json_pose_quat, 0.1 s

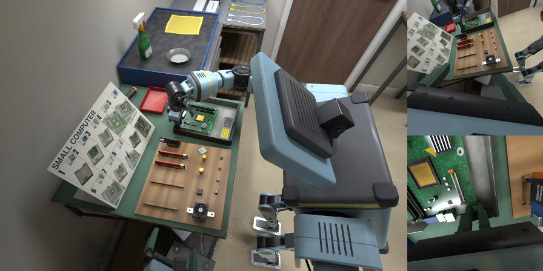R 625 -244 31, 1 0 -100, 7 100 0, 13. L 471 316 247, 14 -80 -58, -87 18 -46, 110. Base. Camera 374 424 911, 11 -57 -81, -98 -19 0
{"right": {"position": [0.625, -0.244, 0.031], "rotation": [0.005, 0.035, 0.999, 0.002], "gripper": 0.013}, "left": {"position": [0.471, 0.316, 0.247], "rotation": [0.175, 0.482, -0.748, 0.421], "gripper": 0.110}, "base": [0.000, 0.000, 0.000]}

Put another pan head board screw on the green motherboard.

{"right": {"position": [0.625, -0.245, 0.038], "gripper": 0.023}}
